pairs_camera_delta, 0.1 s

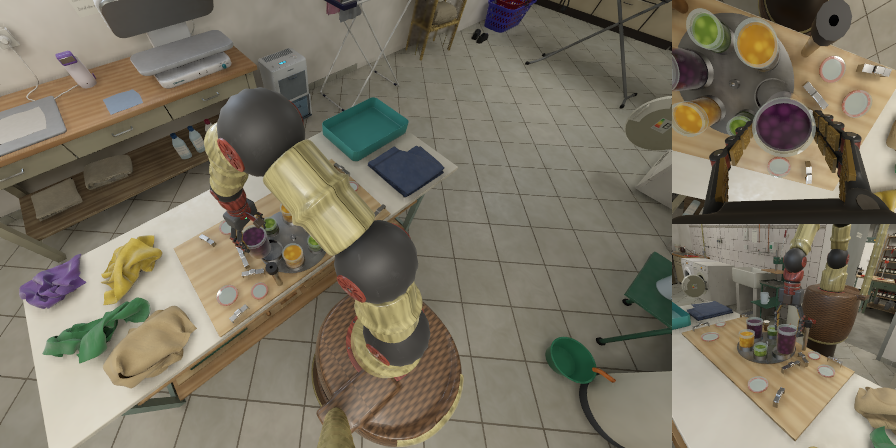R -298 45 943, -1 52 85, -51 73 -45, 90. Camera 1003, 0 -52 -85

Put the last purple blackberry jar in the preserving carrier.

position x=+29 y=-4 z=+10 rotation rx=+0.0 ry=+0.4 rz=-0.2 grip=-10
